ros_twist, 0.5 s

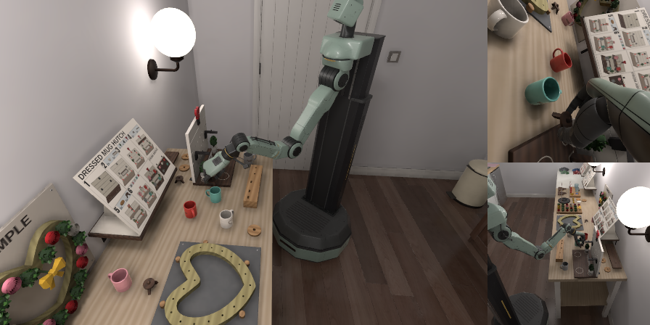R 722 -229 70, -9 -44 -89, 98 -18 -1, 20, tips 20 29 149, 20 82 150, 8 54 76, -13 51 68. Base. Camera 1325 604 896, -58 -58 -58, -71 71 -1

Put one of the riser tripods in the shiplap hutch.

twist: {linear: {x: -0.152, y: -0.022, z: -0.010}, angular: {x: 0.06, y: -0.05, z: -0.29}}
gripper: {position: 0.005}
thumb: {thumb_x: 0.000, thumb_y: 0.000, thumb_z: 0.000}
index: {index_x: 0.000, index_y: 0.000, index_z: 0.000}
middle: {middle_x: 0.000, middle_y: 0.000, middle_z: 0.000}
ring: {ring_x: 0.000, ring_y: 0.000, ring_z: 0.000}
cmd_vel: {linear: {x: 0.000, y: 0.000}, angular: {z: 0.000}}
